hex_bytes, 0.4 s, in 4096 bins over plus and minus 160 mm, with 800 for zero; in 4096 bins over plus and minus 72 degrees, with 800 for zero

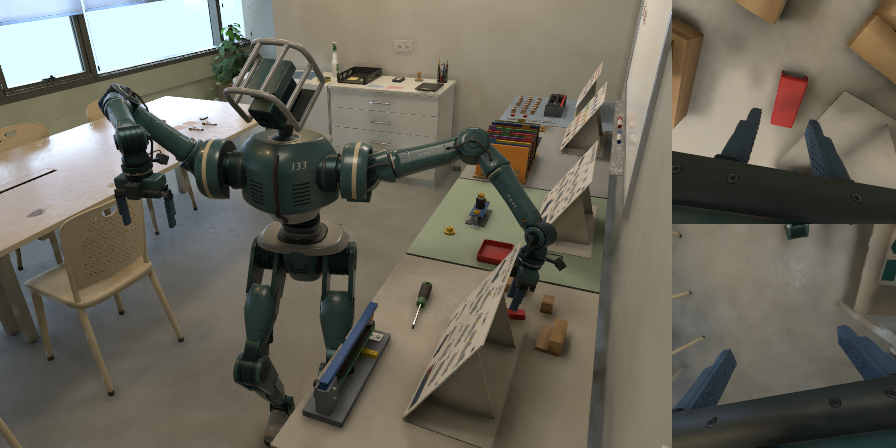R -478 580 1160, 0 100 0, 98 0 -19, 110. L 455 871 1192, -21 98 4, -19 0 -98, 48. Base. Camera 925, -2 46 89, 100 3 0

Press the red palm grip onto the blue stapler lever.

8008008008008008000008178138BF7F48077FE8F9800800800
